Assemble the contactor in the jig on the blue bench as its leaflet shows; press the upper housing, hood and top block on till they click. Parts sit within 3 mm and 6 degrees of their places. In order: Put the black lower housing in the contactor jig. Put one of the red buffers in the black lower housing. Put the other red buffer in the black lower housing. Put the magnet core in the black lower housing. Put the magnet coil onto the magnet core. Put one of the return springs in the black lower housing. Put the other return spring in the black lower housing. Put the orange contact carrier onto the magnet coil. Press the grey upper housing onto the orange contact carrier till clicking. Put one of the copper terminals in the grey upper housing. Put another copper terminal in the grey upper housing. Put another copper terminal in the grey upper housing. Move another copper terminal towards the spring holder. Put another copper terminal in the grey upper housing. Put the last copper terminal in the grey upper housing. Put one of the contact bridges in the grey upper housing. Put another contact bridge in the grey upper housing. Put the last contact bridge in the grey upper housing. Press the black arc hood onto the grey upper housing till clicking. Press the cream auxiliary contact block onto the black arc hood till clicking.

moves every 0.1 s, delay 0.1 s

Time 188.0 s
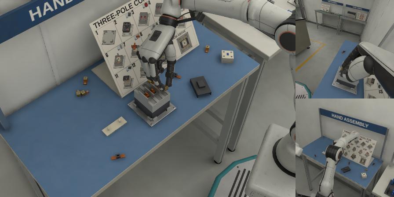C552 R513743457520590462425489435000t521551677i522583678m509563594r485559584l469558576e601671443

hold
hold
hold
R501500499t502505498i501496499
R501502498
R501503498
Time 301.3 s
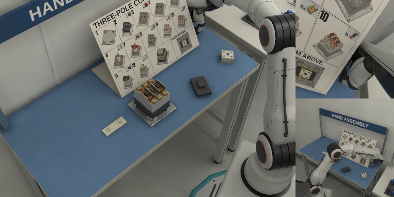C552 R544774562494600496441500581000t524551654i526580656m509561600r486557589l470556580e591675446

Rm500500496r500501496l500501497
Rm500500496r500501496l500501497
R500498499
R500495499m500501496r500501497l500501497
R500490499
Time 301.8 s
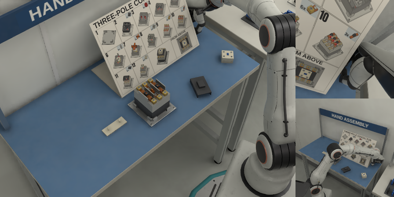C552 R544774562494600496441500581000t524551655i526580657m509561593r486558583l470558575e591675446

R501486499m500501497r499502498l500501498
R501485499m500502498r499502498
R500488499t501506498i500495498l500501499
Rt501504498i500497498m500501500r500501499
Rm500500502r500500501l501500501
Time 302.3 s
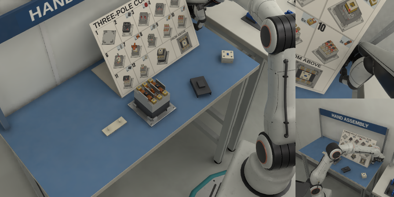C552 R544768562494600496441500581000t524551655i526580657m509564589r486560580l469559572e591674444

Rm500499502l501499502
Rm500499502r500500502
R504497496
R510494490
R520489481
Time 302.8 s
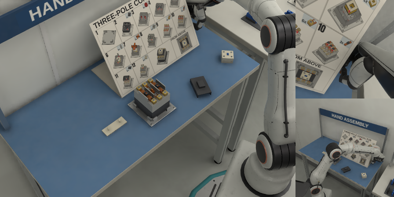C552 R544768562494600496441500581000t525551655i526580657m509563591r486560582l469559574e591674444

R530484471
R535480462499500499500m500500501
R534477454t500504498i501496498m500501500r500500499
R522477448498501499500t500505498i501495498m500501499l500500499
R503479444t500506497i501494497m500501498r500501498
